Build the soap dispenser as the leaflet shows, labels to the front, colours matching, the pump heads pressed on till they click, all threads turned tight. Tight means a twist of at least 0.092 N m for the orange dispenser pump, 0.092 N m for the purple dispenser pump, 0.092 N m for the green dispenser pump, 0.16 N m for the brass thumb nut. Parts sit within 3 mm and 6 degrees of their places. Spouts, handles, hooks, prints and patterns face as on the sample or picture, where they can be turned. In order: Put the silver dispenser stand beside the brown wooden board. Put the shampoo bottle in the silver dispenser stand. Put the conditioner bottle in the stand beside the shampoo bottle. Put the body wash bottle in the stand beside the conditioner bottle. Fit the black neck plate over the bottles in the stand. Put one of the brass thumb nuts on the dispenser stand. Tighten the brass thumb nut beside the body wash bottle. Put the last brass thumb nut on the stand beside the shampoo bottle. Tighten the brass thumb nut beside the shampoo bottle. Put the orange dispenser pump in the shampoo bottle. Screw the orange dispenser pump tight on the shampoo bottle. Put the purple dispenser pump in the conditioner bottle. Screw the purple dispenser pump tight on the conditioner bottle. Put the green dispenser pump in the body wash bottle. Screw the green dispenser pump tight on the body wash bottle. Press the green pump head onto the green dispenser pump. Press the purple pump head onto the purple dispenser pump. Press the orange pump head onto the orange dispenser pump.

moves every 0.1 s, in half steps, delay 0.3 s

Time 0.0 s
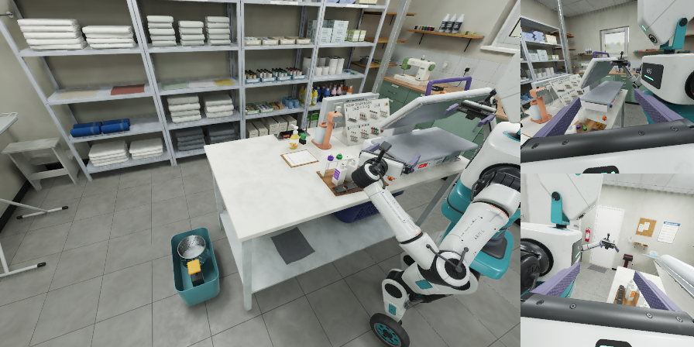C537 R735595490418507443443496582128e817650491 L632603426573507568569489428128e625631327

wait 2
L501500502499500498500
L503502505498500496500
L505502509495502496500e496506509
L507502512493502495500e494510515
L507504517492502493500e494508515
L511506519491502491500e493508515
L512504523490502490500e492510518
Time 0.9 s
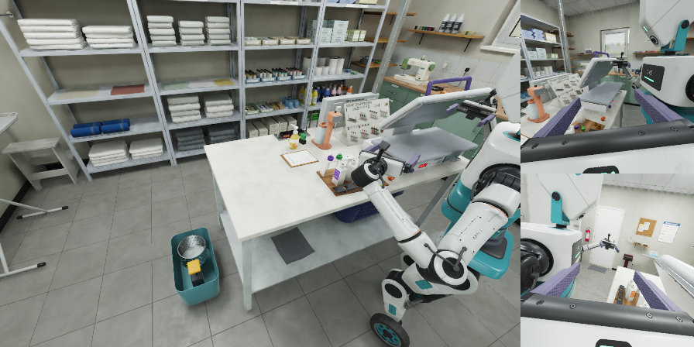C537 R735595490418507443443496582128e817650491 L634604429574507567567483428128e624632328

L514504526488502491500e490510524
L519506531485504490500e488508527
L525506534484506488500e485506531
L529504537483506489500e483506536
L533504539480506488500e483504539
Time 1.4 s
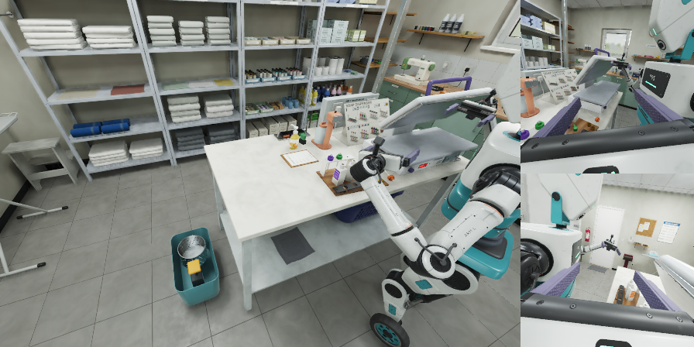C537 R736595490418507443443496582128e817650491 L638605436577507564562468429128e621635335

L536504542478506489500e480500543
L541504541476508493500
L546504543474508494500
L551504543472506495500
L555506543471506497500e478480551
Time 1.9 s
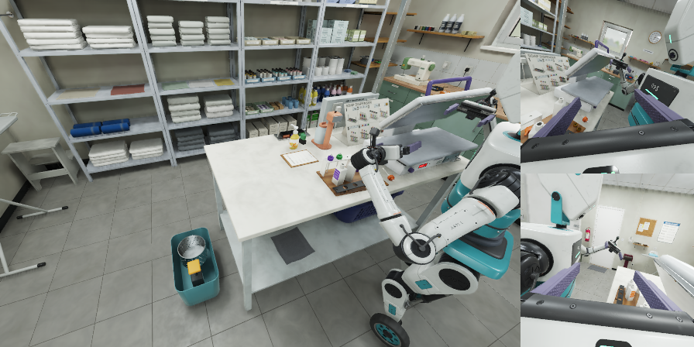C537 R735595490418507443443496582128e817650491 L647606446582512556554450433128e615635347

L559508541470506498500e478472551
L560512538467504502500e479466553
L560516535467504507500e480460554
L561520533466502509500e481454556
L558524530466498512500e483448553
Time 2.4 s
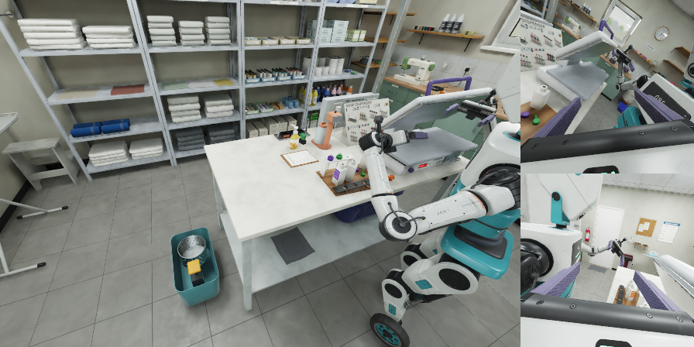C537 R735595490418507443443496582128e817650491 L663609458585526545549430447128e609629362

L553530526466494516500e487442551
L546536521467492518500e490432549
L537540518468490520500e494430542
L527542517470486524500e498426538
Re500498496 L517544514471482527500e501422536
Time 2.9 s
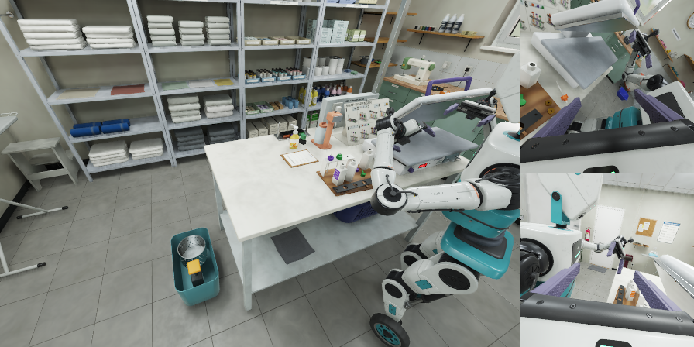C537 R735595490418507443443496582128e817650491 L679616466579550534559424473128e605613377

L506548511471480527500e507422533
L492548511474476528500e510418522
L478544510478474530500e514418517
L469540506481472528500e518422513
L459538504484470529500e521426509
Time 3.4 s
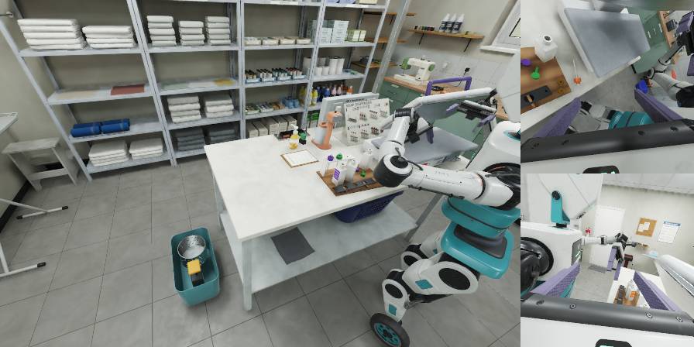C537 R735595490418507443443496582128e817650490 L682629470558576528578438506128e606592387

L448532506487468530500e525424504
L441524505490468528500e528428501
L437518502494468526500e528436496
L435512502496470525500e531436494
L433506498497470524500e532442492
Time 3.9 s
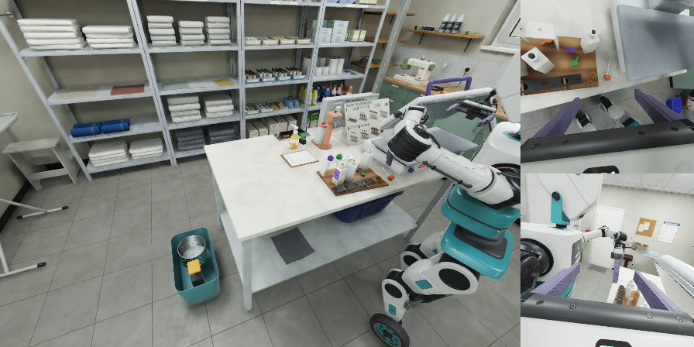C537 R736595490418507443443496582128e817650491 L670639471526592528585464538128e612571389

L435500497498472522500e529448491
L436496496499474519500e529454491
L439494497501476518500e526460490
L445492496502478517500e524466489
L453490494503480514500e524468489
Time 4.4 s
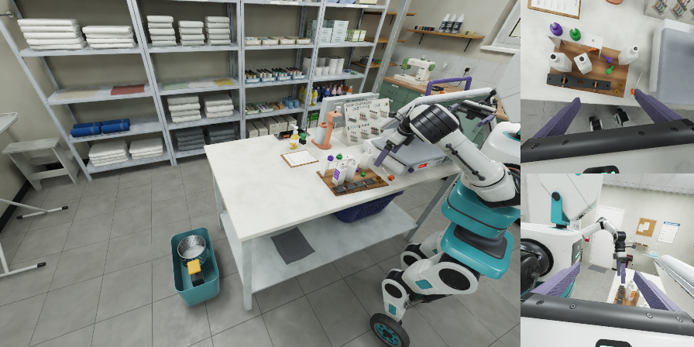C537 R736595490418507443443496582128e817650491 L651640471498596529577483562128e620556386

L460488494504484511500e520474491
L468490495503488510500e517480493
L475494496501490506500e513486495
L483496498500494504500
L493496499
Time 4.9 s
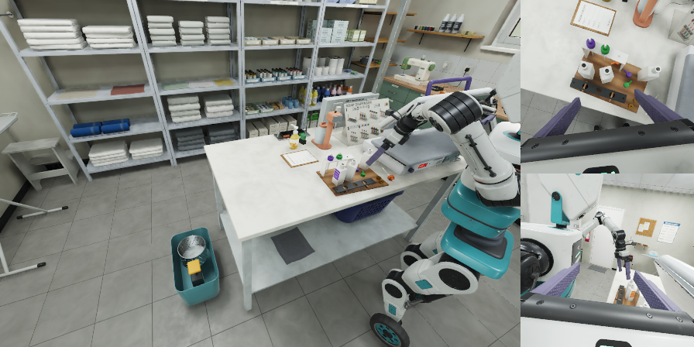C537 R736595490418507443443496582128e817650491 L639638469481593530566490574128e626548384

hold
hold
hold
B498500501
B492500505
B483500511
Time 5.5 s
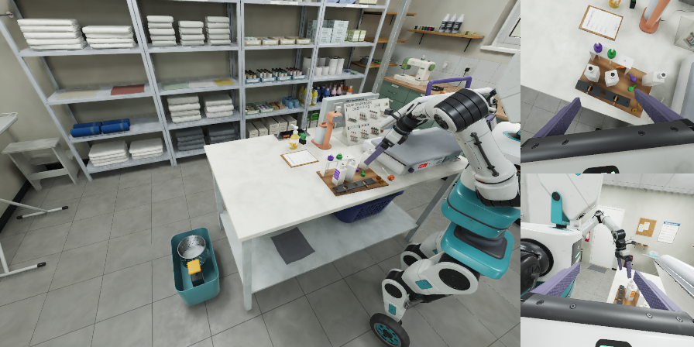C537 R736595490418507443443496582128e817650491 L637637469478593530565491576128e627547383

B473500517
B465499522
L501498497 B457499527
B450499531
B444498535
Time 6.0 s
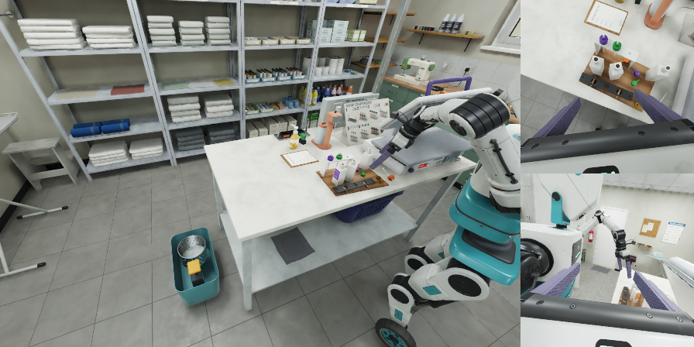C537 R739595481421507439439496579128e820650487 L641637456477593529561491579128e636547370

B439498538
R500500500 B436498540
L500500500500498500500 B434497541
L499500498 B433497542
B434497542
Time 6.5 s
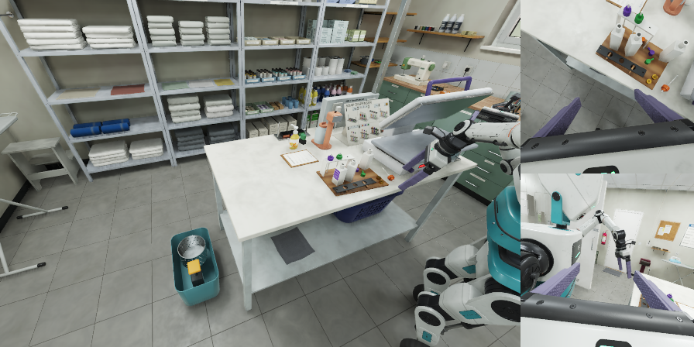C537 R752595456431507428427496568128e830650475 L659637416473593525548491587128e664547334

B436497541
B439498539
B443498536
B449498532
B456499528
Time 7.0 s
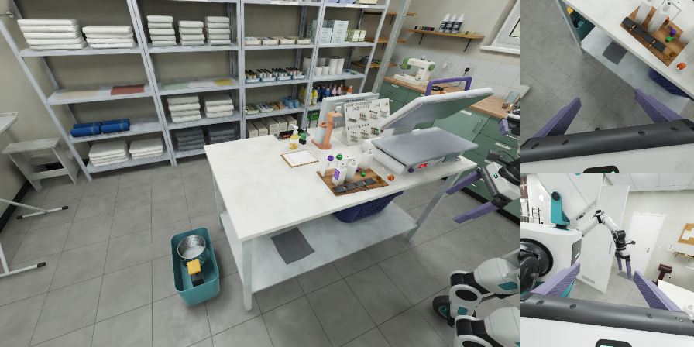C537 R768595436443507418418495557128e844650465 L682637382469593521534491594128e702547298

L499502503 B464500523
B472500518
R499500503 L499502503 B481500512
B490500506
B499500505
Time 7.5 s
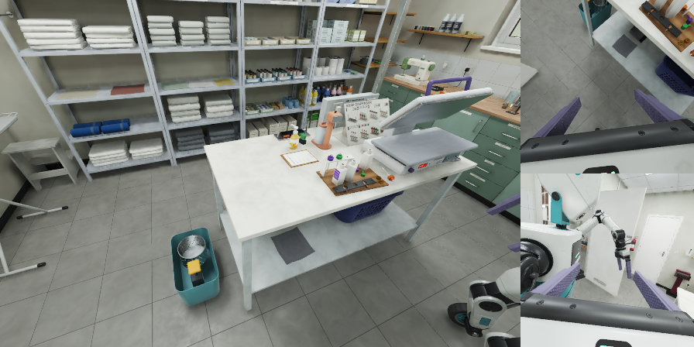C537 R781595422452507413413495548128e853650459 L702637360467593517524491597128e729547279

B508500512
B516500525
B522501538
R496502497 B528501550
L498500496 B534502559
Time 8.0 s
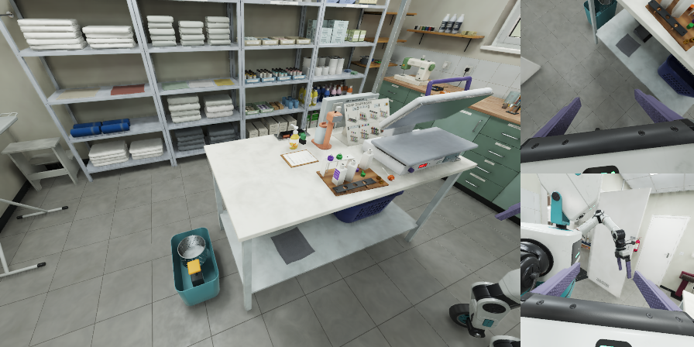C537 R776594421455507411411495544128e846650461 L699637355466593515520491598128e732547276

R497500499 B539502566
B541503571
B542503573
B542503572
B540503569
